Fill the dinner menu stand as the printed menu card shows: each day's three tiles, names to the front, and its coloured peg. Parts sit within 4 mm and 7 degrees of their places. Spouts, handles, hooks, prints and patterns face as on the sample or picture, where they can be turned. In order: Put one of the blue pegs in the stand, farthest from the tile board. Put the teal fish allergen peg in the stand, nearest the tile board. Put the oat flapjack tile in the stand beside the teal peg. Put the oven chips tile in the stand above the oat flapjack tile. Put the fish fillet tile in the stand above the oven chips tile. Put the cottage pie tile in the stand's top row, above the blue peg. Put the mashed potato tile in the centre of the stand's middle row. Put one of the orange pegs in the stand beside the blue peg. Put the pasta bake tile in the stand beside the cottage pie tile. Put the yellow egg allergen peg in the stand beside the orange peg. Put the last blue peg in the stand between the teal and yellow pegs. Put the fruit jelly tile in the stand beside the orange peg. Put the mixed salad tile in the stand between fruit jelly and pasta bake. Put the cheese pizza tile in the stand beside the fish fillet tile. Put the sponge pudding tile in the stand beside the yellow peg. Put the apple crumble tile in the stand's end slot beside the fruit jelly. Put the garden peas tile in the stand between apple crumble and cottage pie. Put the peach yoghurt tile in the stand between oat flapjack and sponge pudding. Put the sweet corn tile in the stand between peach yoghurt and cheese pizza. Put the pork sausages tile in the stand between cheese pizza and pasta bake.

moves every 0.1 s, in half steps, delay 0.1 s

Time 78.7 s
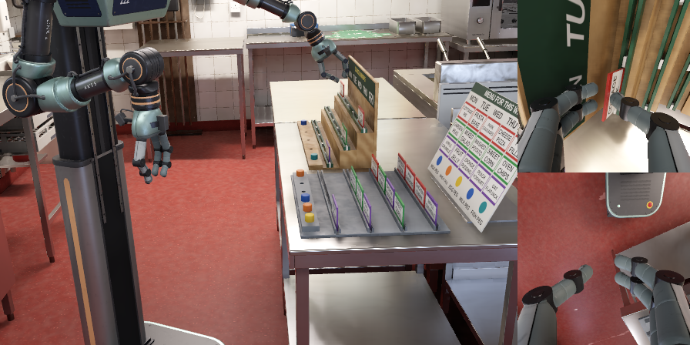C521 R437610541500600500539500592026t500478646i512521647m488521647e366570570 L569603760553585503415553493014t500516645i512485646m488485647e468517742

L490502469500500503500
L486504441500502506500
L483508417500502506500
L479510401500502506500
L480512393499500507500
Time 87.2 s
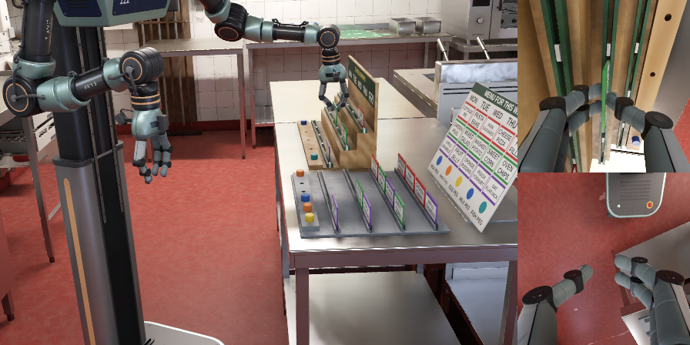C521 R437610541500600500539500592026t500478646i512521647m488521647e366570570 L559619713509599507400509501000t500510645i512493646m488494646e476548717

L498512493
L497512497496498499500
L496508504493496499500
L496506507492490500500
L497506506492486500500
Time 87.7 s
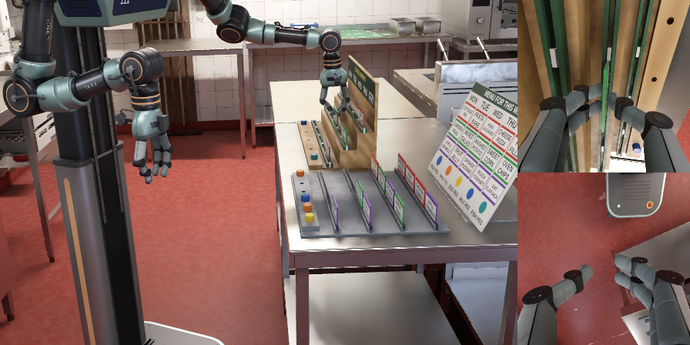C521 R437610541500600500539500592026t500478646i512521647m488521647e366570570 L559622713509600504400509499000t500510645i512493646m488494646e476549716

hold
hold
hold
hold
L496498499500498500500t500493498i500503499m500506498
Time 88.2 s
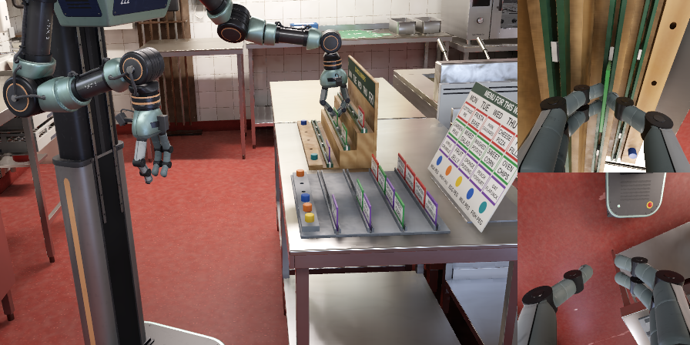C521 R437610541500600500539500592026t500478646i512521647m488521647e366570570 L559623713508600501401508493000t500510645i512494646m488493646e477548716

L496500499500496500500t500498499i500501499m500502499
L496500499500496500500t500501500i500499500m500499500
L496498499500496500500t500502500i500498500m500498500
Lt500503500i500497500m500497500
hold
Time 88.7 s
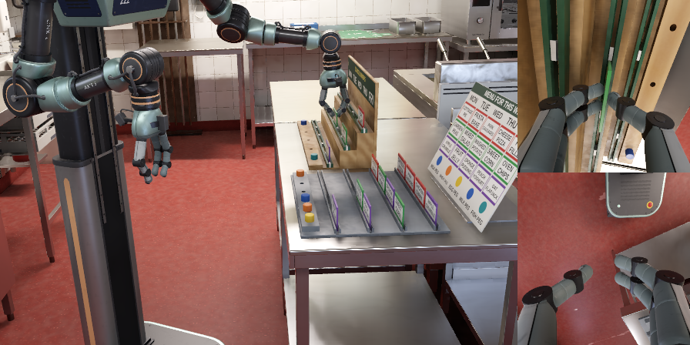C521 R437610541500600500539500592026t500478646i512521647m488521647e366570570 L559624713508600501401508490005t500512645i512492646m488491647e476548716

Li500497500m500498500
Lt500499500i500497500m500498500
L499494499t500503500i500494500m500495500
L496484499t500512500i500486500m500487500
L493472499t500513500i500486500m500486500
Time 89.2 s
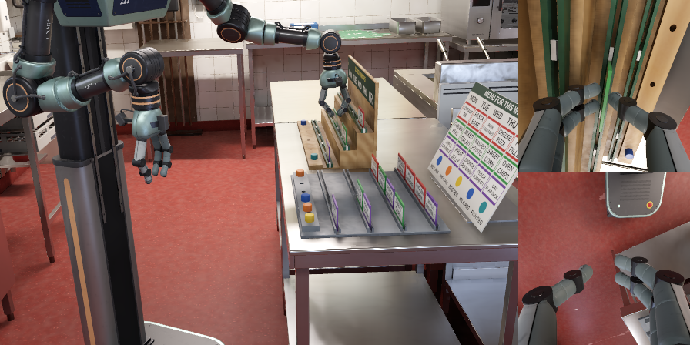C521 R437610541500600500539500592026t500478646i512521647m488521647e366570570 L559623713508600502401508490016t500517645i512484646m488484647e476548716

L487464496501506499500t500510500
L484456491501512499500m500495500
L477460471501520501500
L473466452500528503500
L471476436502534504500
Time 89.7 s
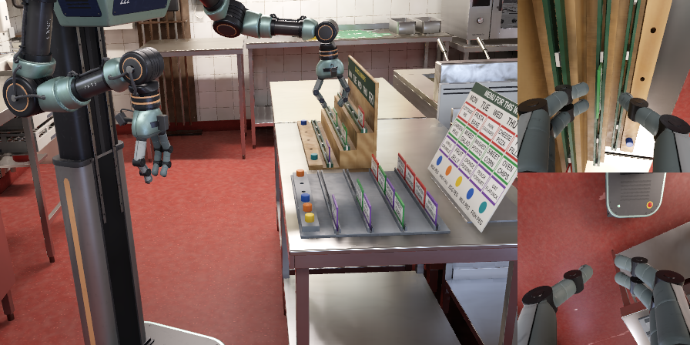C521 R437610541500600500539500592026t500478646i512521647m488521647e366570570 L554613707508600501400508505036t500527645i512474646m488474647e472545722

L472486429503536503500
L472494426501536501500
L471500428501536501500
L472506429503536503500
L475512429503534503500
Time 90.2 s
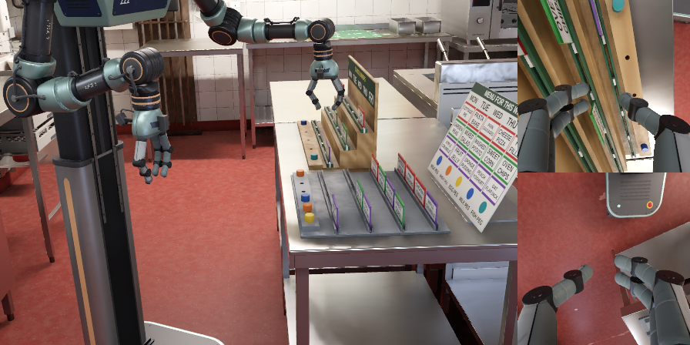C521 R437610541500600500539500592026t500478646i512521647m488521647e366570570 L548612690507600501406506534036t500527645i512474646m488474647e470551718

L477516428500534503500
L477518428500536503500
L478518432501536501500
L478520429501536501500
L478518429501536501500
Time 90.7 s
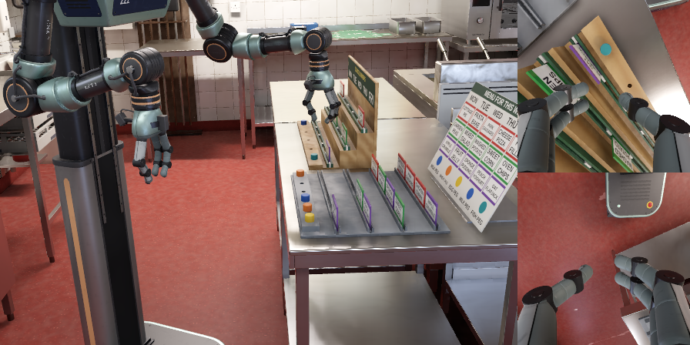C521 R437610541500600500539500592026t500478646i512521647m488521647e366570570 L543617671505600501423503563036t500527645i512474646m488474647e467562703

L479516427501536501500
L478516429501534501500
L475518429500536503500
L475518432500536503500
L475520432501536501500
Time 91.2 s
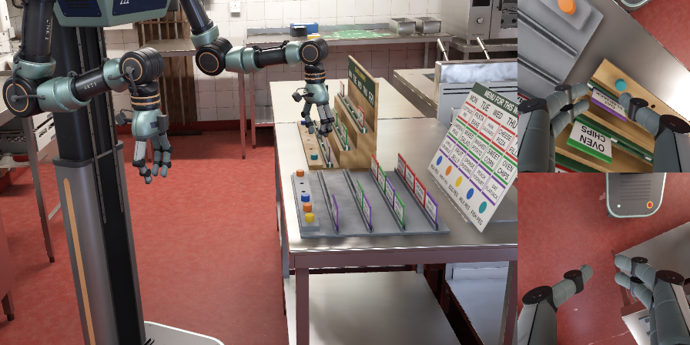C521 R437610541500600500539500592026t500478646i512521647m488521647e366570570 L537623652503600500448501585036t500527645i512474646m488474647e463569684

L471524433501536501500
L470526435500534500500
L470526438499534501500
L467530441500536503500
L466530448501534501500
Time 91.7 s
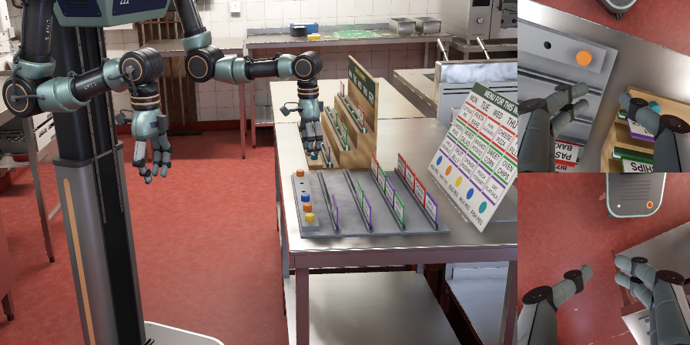C521 R437610541500600500539500592026t500478646i512521647m488521647e366570570 L529631633501600500482500598036t500527645i512474646m488474647e456572665

L465530458500528500500
L473522473499520501500
L481516488499514501500
L491506498
hold
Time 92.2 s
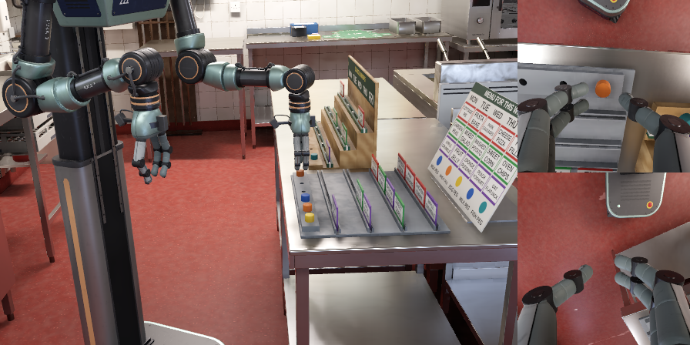C521 R437610541500600500539500592026t500478646i512521647m488521647e366570570 L523636626500600500499500600036t500527645i512474646m488474647e451572659

L499498501
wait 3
L500498503
hold
L499498504
hold
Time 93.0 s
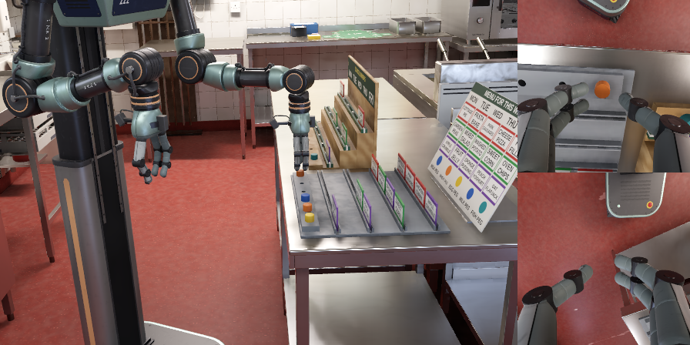C521 R437610541500600500539500592026t500478646i512521647m488521647e366570570 L523636626500600500499500600036t500527645i512474646m488474647e451572659

hold
hold
L497506500t500495500i500504501m500505500
L497516500
L497520500t500495500i500504500m500505500
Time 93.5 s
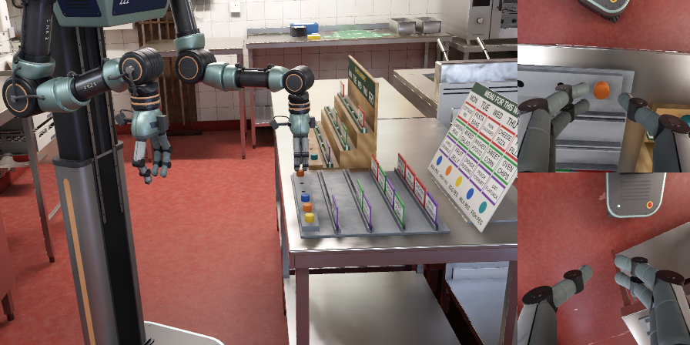C521 R437610541500600500539500592026t500478646i512521647m488521647e366570570 L523638626500600500499500600030t500524645i512476647m488477647e451572659

L499518499t500495500i500506500m500505500
L499514501t500495500i500506500m500505500
L499508501t500495500i500505500m500505500
L499504501t500495500i500506500m500505500
L497502500t500495500i500506500m500505500
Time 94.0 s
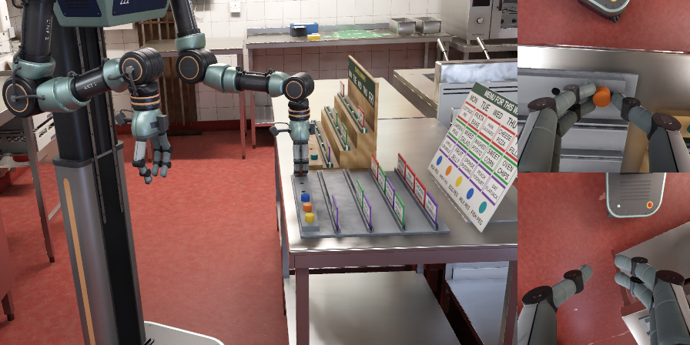C521 R437610541500600500539500592026t500478646i512521647m488521647e366570570 L523642626500600500499500600017t500517645i512483647m488484647e451572659

Lt500501500i500502500m500503500
L497496500t500497499i500502499m500503499
L499486501t500493497i500505498m500505498
L500474503t500489496i500507497m500507497
L499462507
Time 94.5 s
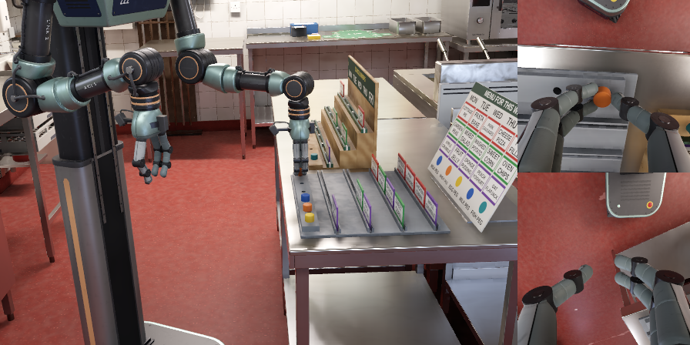C521 R437610541500600500539500592026t500478646i512521647m488521647e366570570 L523640626500600500499500600014t500516645i512485647m488486647e451572659

L500458518t500490496i500508497m500507497
L504460547
L507468576
L509476597
L510486606
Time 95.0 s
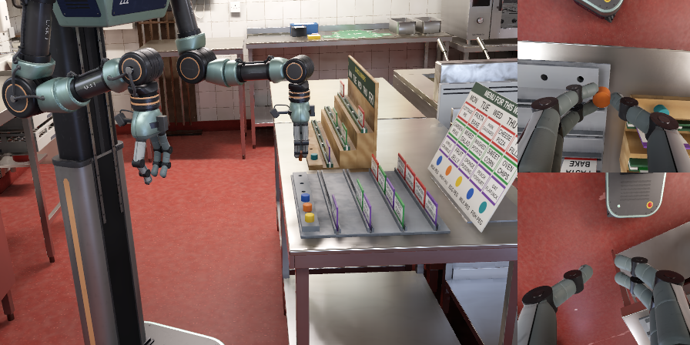C521 R437610541500600500539499592026t500478646i512521647m488521647e366570570 L524630641500600500499500600013t500515645i512486647m488486646e451573673

L511492610
L511496610
L511498607
L511498610
L511500607
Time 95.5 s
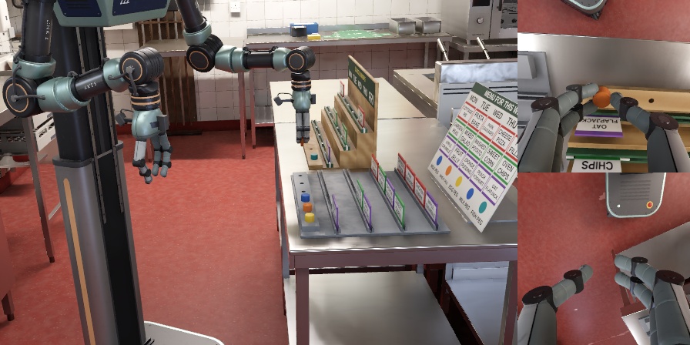C521 R437610541500600500539500592026t500478646i512521647m488521647e366570570 L528630670500600500499500600013t500515645i512486647m488486646e455566702

L510502609
L510506606
L511508607
L511510607
L509510603
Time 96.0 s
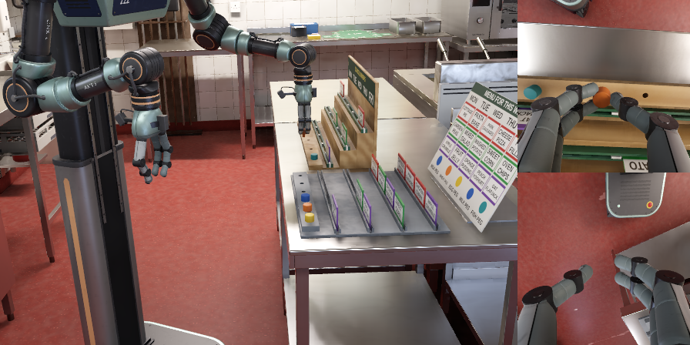C521 R437610541500600500539500592026t500478646i512521647m488521647e366570570 L531632699500600500499500600013t500515645i512486647m488486646e458552723

L511512607
L509512603
L511512601
L511512599
L510510584
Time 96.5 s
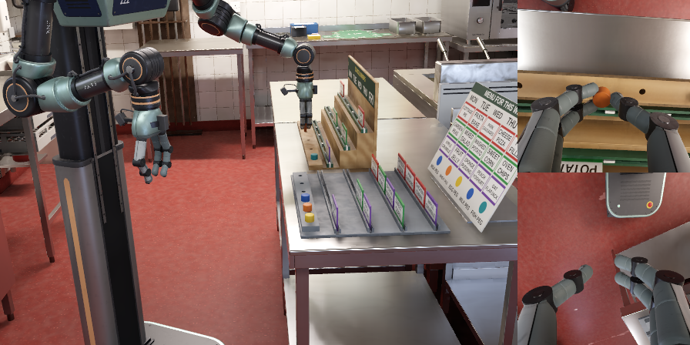C521 R437610541500600500539500592026t500478646i512521647m488521647e366570570 L535636727500600499499501600013t500515645i512486647m488486646e463543729

L506510568
L504508544
L501506525
L499502510
hold
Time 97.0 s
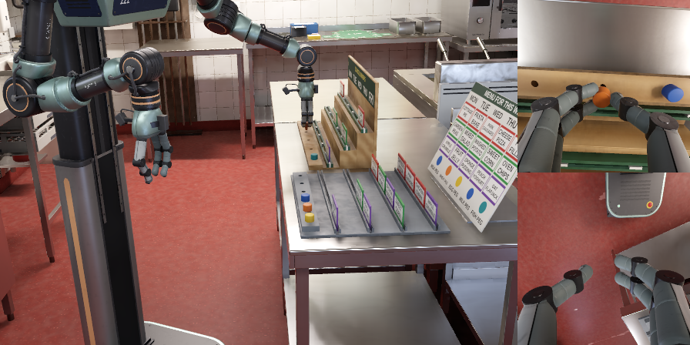C521 R437610541500600500539500592026t500478646i512521647m488521647e366570570 L536638739500600499499501600013t500515645i512486647m488486646e466543728

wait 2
L497498500
L496500499
L494504497
L494506497
L499508499
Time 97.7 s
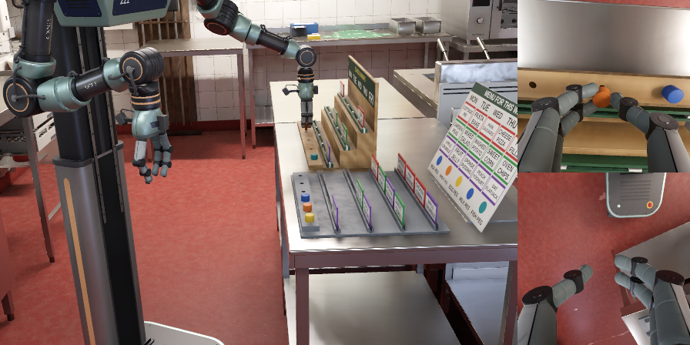C521 R437610541500600500539500592026t500478646i512521647m488521647e366570570 L536639739500600500499500600013t500515645i512486647m488486646e466544727

L499508499
L499510499
L499510499
L499508499
hold
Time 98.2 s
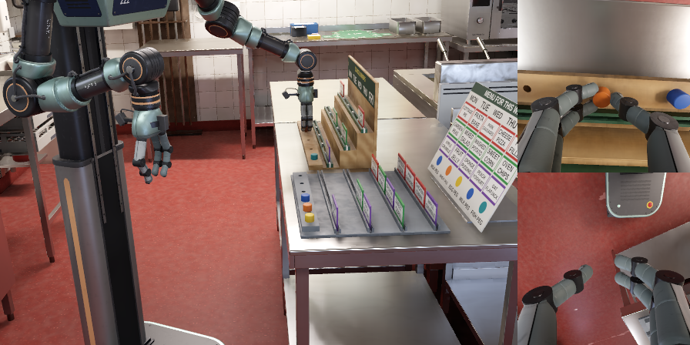C521 R437610541500600500539500592026t500478646i512521647m488521647e366570570 L536642739500600500499500600013t500515645i512486647m488486646e467546725

L497500497
hold
hold
hold
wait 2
L497496497
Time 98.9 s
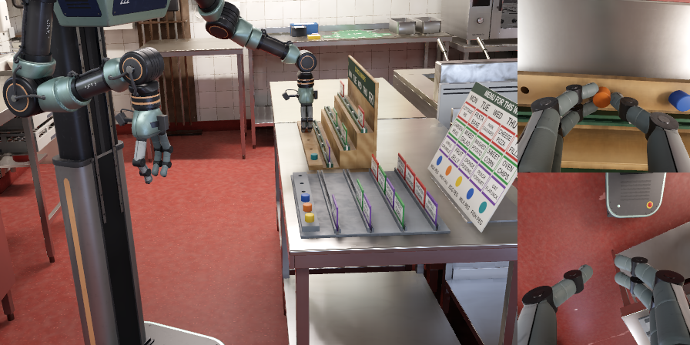C521 R437610541500600500539500592026t500478646i512521647m488521647e366570570 L536643739500600500499500600013t500515645i512486647m488486646e467546724

hold
hold
L497498497t500493497i500506498m500505498
L497500497t500498499i500502499m500502499
Lt500501500i500499500m500499500
Lt500502500i500498500m500498500
